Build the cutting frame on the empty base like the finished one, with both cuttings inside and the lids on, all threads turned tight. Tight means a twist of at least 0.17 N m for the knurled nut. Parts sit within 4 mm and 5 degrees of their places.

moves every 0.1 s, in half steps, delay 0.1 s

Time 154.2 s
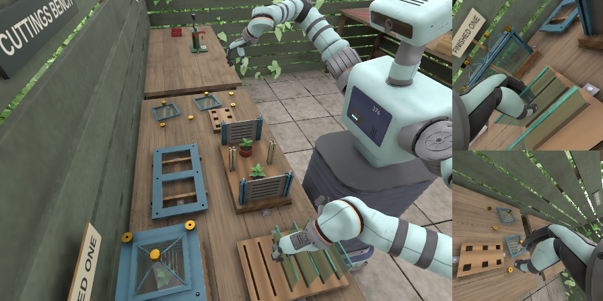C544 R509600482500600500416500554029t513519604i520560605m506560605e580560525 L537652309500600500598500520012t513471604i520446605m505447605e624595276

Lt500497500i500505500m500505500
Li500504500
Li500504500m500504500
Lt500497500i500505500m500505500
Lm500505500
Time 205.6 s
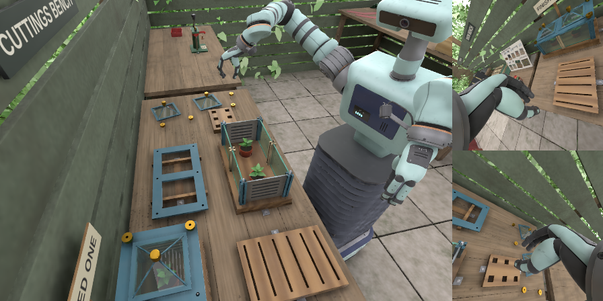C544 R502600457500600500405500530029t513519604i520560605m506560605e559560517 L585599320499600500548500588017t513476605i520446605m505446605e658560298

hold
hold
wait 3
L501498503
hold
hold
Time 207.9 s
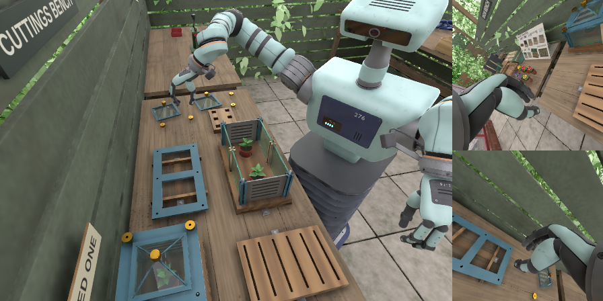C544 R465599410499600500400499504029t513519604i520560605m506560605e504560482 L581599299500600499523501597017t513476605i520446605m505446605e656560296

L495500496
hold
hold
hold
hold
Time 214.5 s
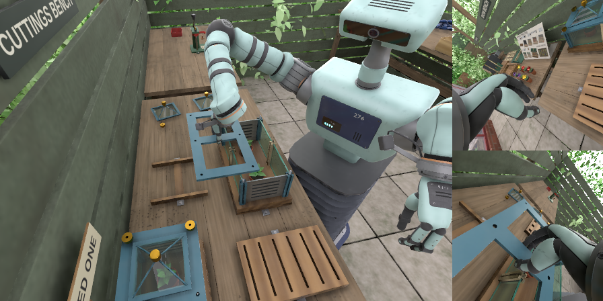C544 R497622395498600499479501598027t513519604i519559606m505559605e496558441 L580599298500600500523500597017t513476605i520446605m505446605e656560296

R602484516
R594488515
R581496513
R559514510
R537528505
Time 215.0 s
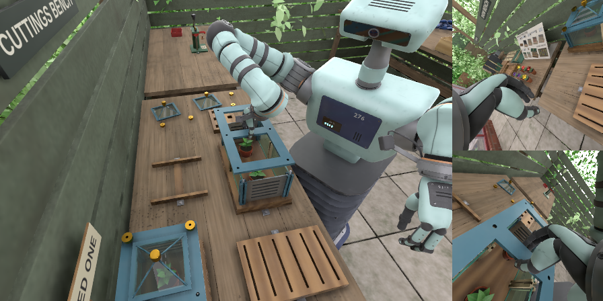C544 R520622398498600499479500598027t512519604i519559606m505559605e495560437 L580599298500600500523500597017t513476605i520446605m505446605e656560296

R518528503
R507520503
R503508503
hold
hold
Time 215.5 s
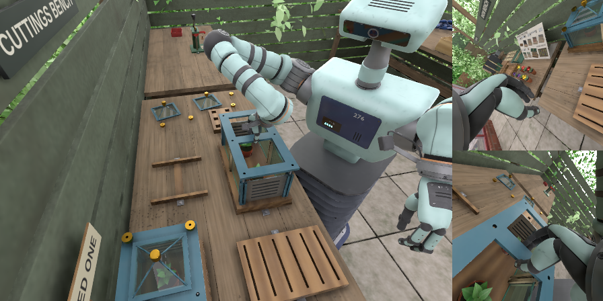C544 R522627399499600500479500598027t512519604i519559606m505559605e493564435 L580599298500600500523500597017t513476605i520446605m505446605e656560296

R502506501
R502512501
R501508503
hold
R501496503500500500500
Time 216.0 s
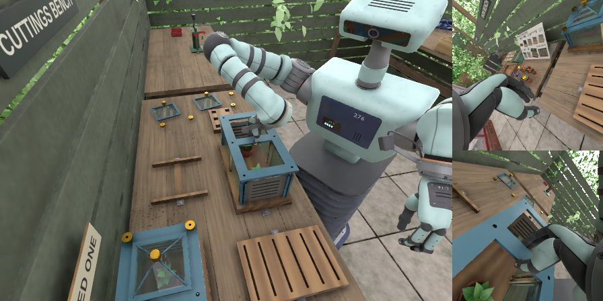C544 R522629399500600500479500598027t512519604i519559606m505559605e493565434 L580599298500600500523500597017t513476605i520446605m505446605e656560296

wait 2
R501498503502500501500
R501502503
R502506501
R502510501
R501506503
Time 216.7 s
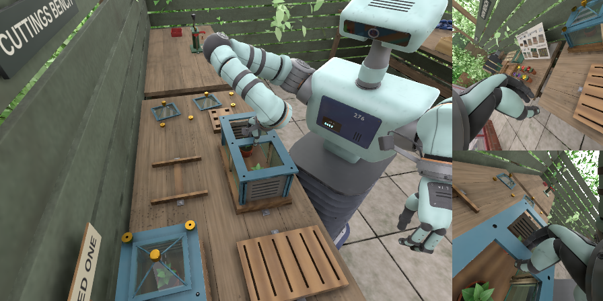C544 R522631399499600501479499598027t512519604i519559606m505559605e493566433 L580599298500600500523500597017t513476605i520446605m505446605e656560296

R501500503
hold
hold
R501502503
R501508503
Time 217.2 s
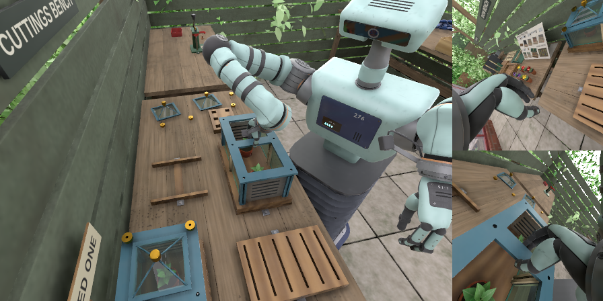C544 R522632399499600501479499598027t512519604i519559606m505559605e492567433 L580599298500600500523500597017t513476605i520446605m505446605e656560296

R501510503
R501508503
hold
hold
hold
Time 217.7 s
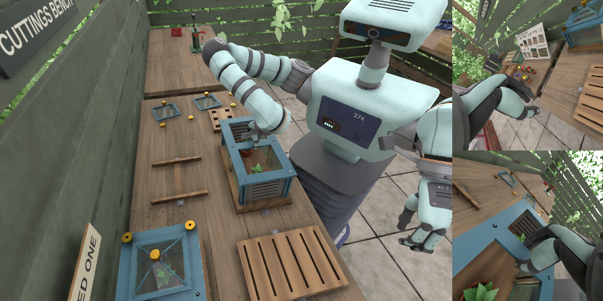C544 R522634399499600501479499598027t513519604i520559606m505559605e492569432 L580599298500600500523500597017t513476605i520446605m505446605e656560296

hold
hold
R501498503
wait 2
Rt501509498i500496499m500496499
R499496502t499500500i500499500m500499500
R499494502t500499500i500501500m500501500
R501488503t500499500i500502500m500502500
R501470503t500499500i500503500m500503500
R501450503t500501500i499500500m500500499
R492432509500502500500t500498500i500503500m500503500
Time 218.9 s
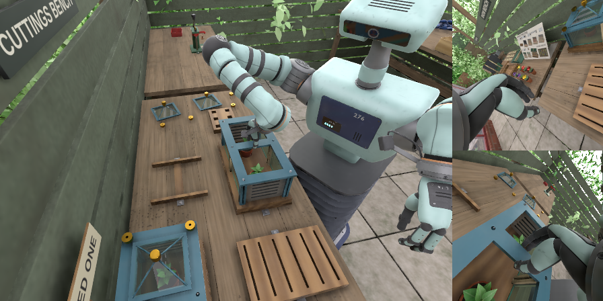C544 R522630399499600501479499598032t512517605i520561606m505561606e493564434 L580599298500600500523500597017t513476605i520446605m505446605e656560296

R479430519
R453462538500504500500
R429496554
R418514563502504501500
R416520562501504503500
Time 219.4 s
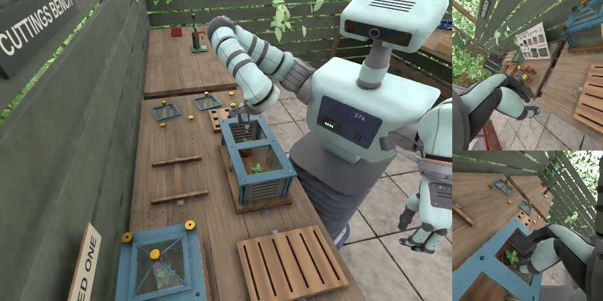C544 R509620408500600500482500598036t512515605i520564606m505564606e496558453 L580599298500600500523500597017t513476605i520446605m505446605e656560296

R419522561499504502500
R419520561
R418520563501502503500
R418522563501504503500
R419522561501504503500
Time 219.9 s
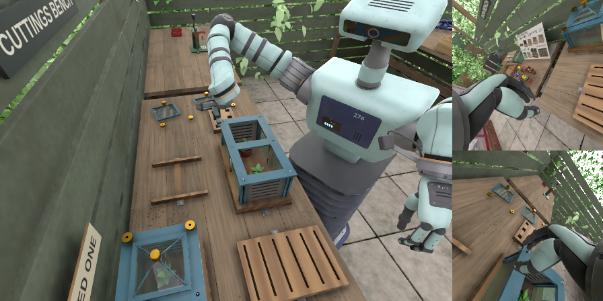C544 R486627424500600500485500599036t512515605i520564606m505564606e498563472 L580599298500600500523500597017t513476605i520446605m505446605e656560296

R419522561501504503500
R419522561
R418522563501502503500
R418520563501504503500
R419520561
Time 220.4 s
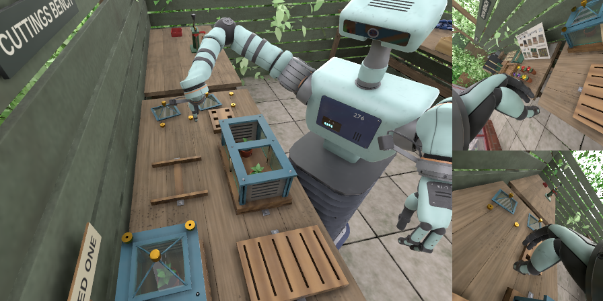C544 R461634443501600500490500599036t512515605i520564606m505564606e499568480 L580599298500600500523500597017t513476605i520446605m505446605e656560296

R419520561501502503500
R419522561501504503500
R419522561501504503500
R419520561501502503500
R419520561501502503500
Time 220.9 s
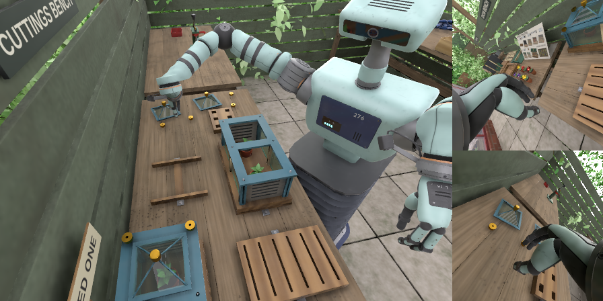C544 R441640458501600500493500600036t512515605i520564606m505564606e497572478 L580599298500600500523500597017t513476605i520446605m505446605e656560296

R423524558501504503500
R433532549
R446538540501502503500
R464542528
R480542515
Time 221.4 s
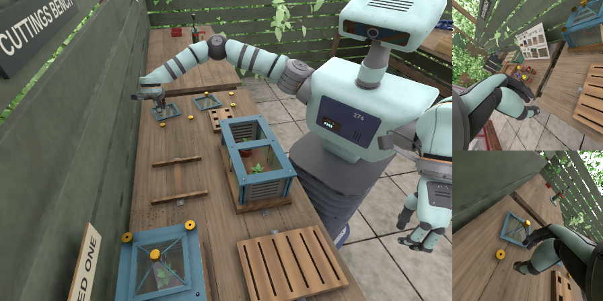C544 R422649471502600500496500600036t512515605i520564606m505564606e490581469 L580599298500600500523500597017t513476605i520446605m505446605e656560296

R493534506501500503500
R500522500
R502508501
hold
hold
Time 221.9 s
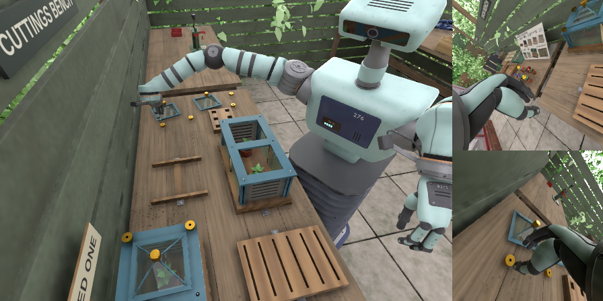C544 R420656473500600500496500600036t512515605i520564606m505564606e489585468 L580599298500600500523500597017t513476605i520446605m505446605e656560296

hold
hold
R505496498
R505494498
hold
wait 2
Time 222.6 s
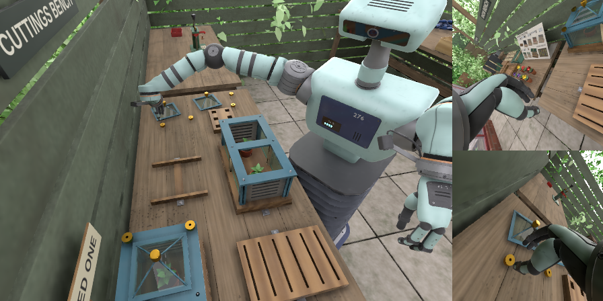C544 R421656472500600500496500600036t512515605i520564606m505564606e489585468 L580599298500600500523500597017t513476605i520446605m505446605e656560296

R503510497499502502500
R504524495t501503500i500497500m500497500
R503536497t501505499m500498499
R503542499t500502500m500498500
R503538499t500504499i500497499m500498499
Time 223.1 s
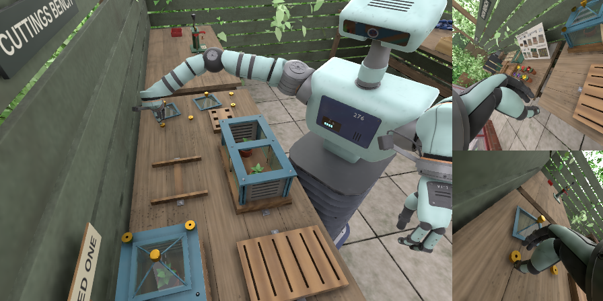C544 R421664472500600500497500600031t513518604i520561606m505562605e488589466 L580599298500600500523500597017t513476605i520446605m505446605e656560296

R504530500t500499500i500499499m500499500
R504514502t500499500
hold
hold
Rt500502500i500499500m500498500
Rt500507500i500493500m500496500
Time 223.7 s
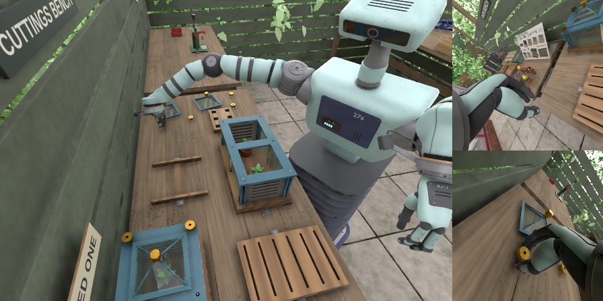C544 R421669472500600500497500600028t513519604i520559605m505560605e487592465 L580599298500600500523500597017t513476605i520446605m505446605e656560296

Rt500509500i500492500m500496500
Rt500503500i500497500m500496500
Rt500498500i500502500m500495500
hold
Rt500503499i500499500m500500499
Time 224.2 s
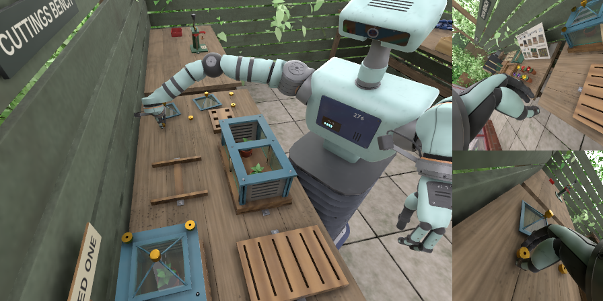C544 R421669472500600500497500600022t513521604i520557605m505554605e487592465 L580599298500600500523500597017t513476605i520446605m505446605e656560296

Rt501510498i500495500m500499499
Rt501515496i499493498m500497498
Rt501513497m500495498
Ri499494498m500494498
Rt500507499i500496500m500496499
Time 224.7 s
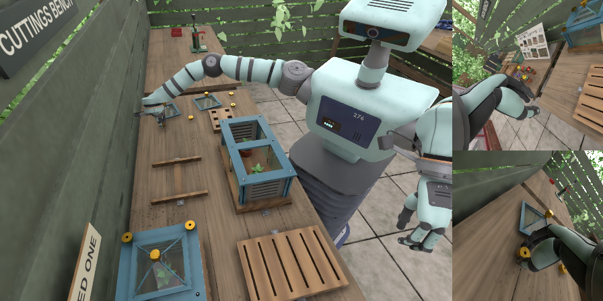C544 R421669472500600500497500600017t513525604i520554605m505556605e487592465 L580599298500600500523500597017t513476605i520446605m505446605e656560296

hold
hold
hold
R503476499
R503452499
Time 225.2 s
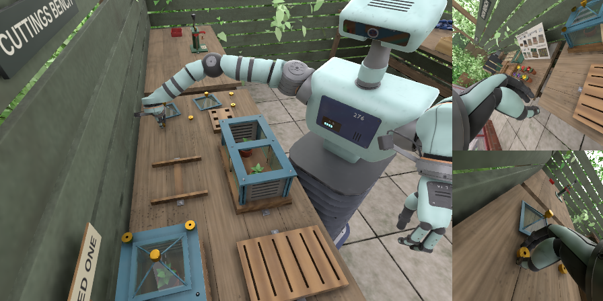C544 R421667472500600500497500600018t512524604i520554605m505556605e488591465 L580599298500600500523500597017t513476605i520446605m505446605e656560296

R504432502
R504420502
R504410500t501509497
R504402500t501510497i499496498m500495498
R504402500t501511497i499495498m500494498
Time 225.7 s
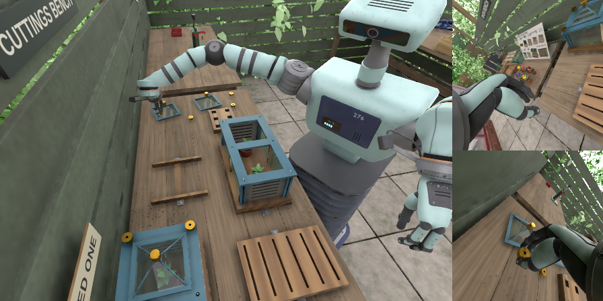C544 R421645472499600500497500600018t512525604i520554605m505556605e491579470 L580599298500600500523500597017t513476605i520446605m505446605e656560296

R504406502t501511497i499494498
R502414501
R503426499
R504440500
R504454500
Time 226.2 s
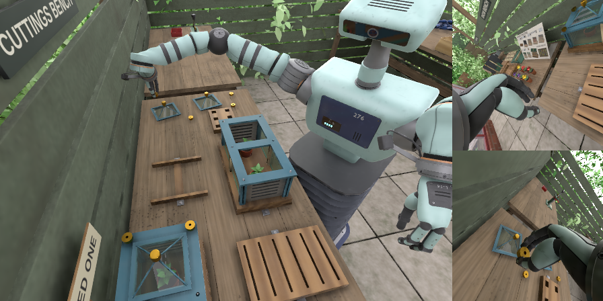C544 R421624472500600500497500600017t512525604i520554605m506555605e494571471 L580599298500600500523500597017t513476605i520446605m505446605e656560296

R503474499
hold
R504496502
hold
B499500499
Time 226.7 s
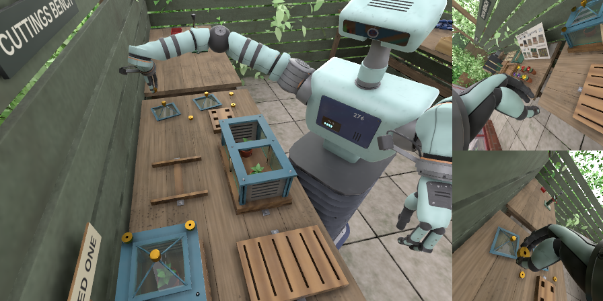C544 R421621472500600500497500600017t512525604i520554605m506555605e494570470 L580599298500600500523500597017t513476605i520446605m505446605e656560296

B491498490
B477494474
B463491457
Rt501507498i499497499m499496498 B454490446
B449489442
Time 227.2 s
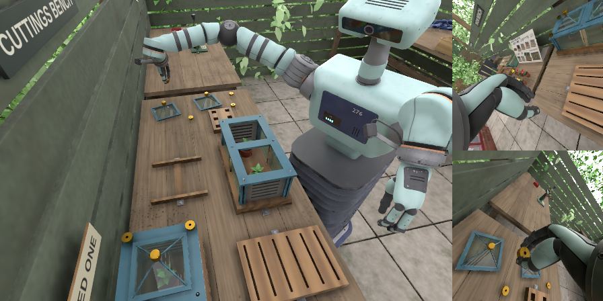C544 R442621514500600500511500599018t513525604i520554605m505555605e511570498 L574599320500600499536501593017t513476605i520446605m505446605e651559304

B451489445
Rm500496499 B460491454
B474494469
B489497487
hold
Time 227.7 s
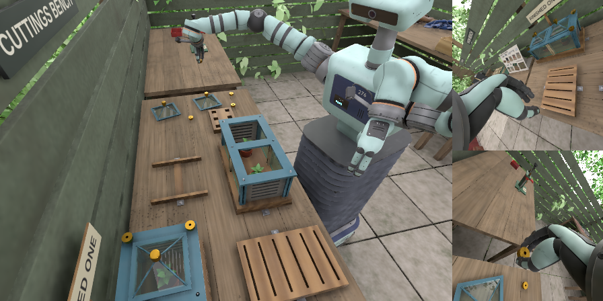C544 R465621548499600500523500597018t513525604i520554605m505555605e533570526 L573599339500600499547501588017t513476605i520446605m505446605e645560315

hold
hold
hold
hold
hold
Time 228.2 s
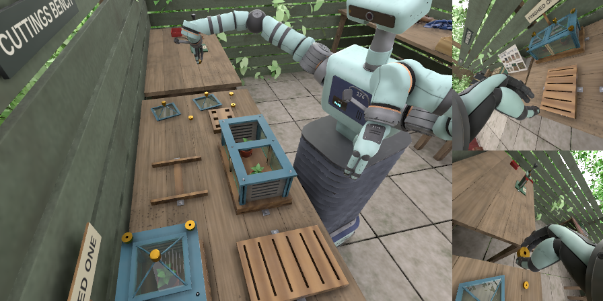C544 R463621547500600500523500597018t513525604i520554605m505555605e533570526 L572599338500600499547501588017t513476605i520446605m505446605e645560315

hold
hold
hold
R518494479500506500500
R534492456500514500500e510492507
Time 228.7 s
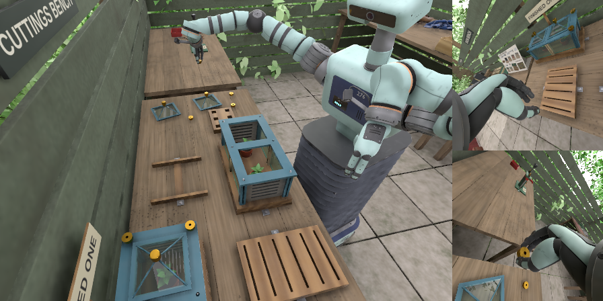C544 R465621543500600500526500597018t513525604i520554605m505555605e534570526 L572599338500600500547500588017t513476605i520446605m505446605e645560315

R548492436500518500500e509492508
R554492421500522500500t501510498i499495499
R558492412500526500500t501511497m500495498
R560492406498528499500i499494499m500494498
R562492407498528499500t501512496i499493498m500493498
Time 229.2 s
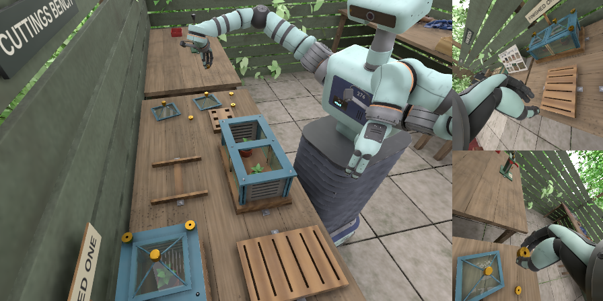C544 R478620523499600501545500589017t513525604i520554605m505555605e537566528 L572599337500600500547500588017t513476605i520446605m505446605e645560315

R564492408499528497500
R564492408499528497500
R562492407499528497500
R562492407498526499500
R562492407498526499500e486496477
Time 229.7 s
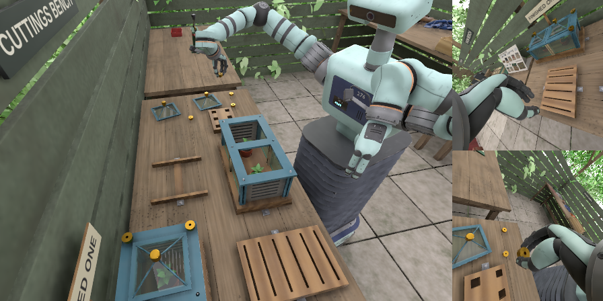C544 R494619498499600501566500575017t513525604i520554605m505555605e536563524 L572599337500600500547500588017t513476605i520446605m505446605e645560315

R562492407496528498500e483498473
R562492407497528497500e481498468
R564494408499528497500e479504467
R562494407498528499500
R562494407498528499500
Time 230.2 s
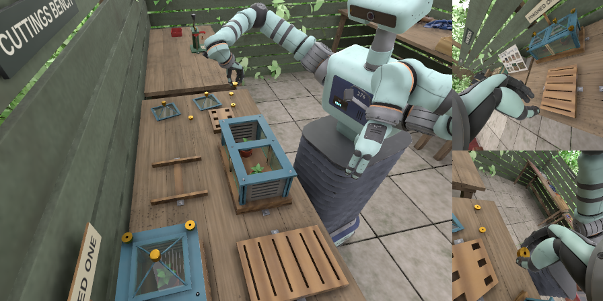C544 R511618472499600501583500556017t513525604i520554605m505555605e531564517 L572599337500600500547500588017t513476605i520446605m505446605e645560315

R562492407498528499500
R564492408496528498500
R561494409496528498500
R558498416499526497500
R552504426499524497500
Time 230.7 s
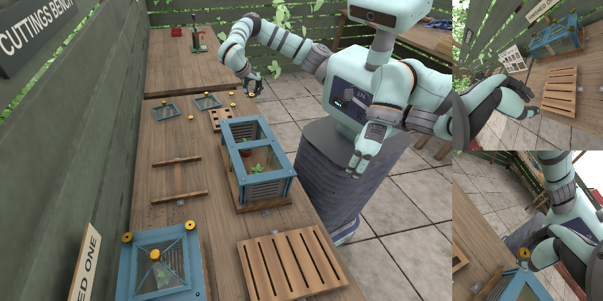C544 R528617445499600501595500531017t513525604i520554605m505555605e524571506 L572599337500600500547500588017t513476605i520446605m505446605e645560315

R539518445496520498500
R526530465496516498500
R513530484498510499500t500512497
R504522495498506499500
R502510501t500510498i500495499m500494498
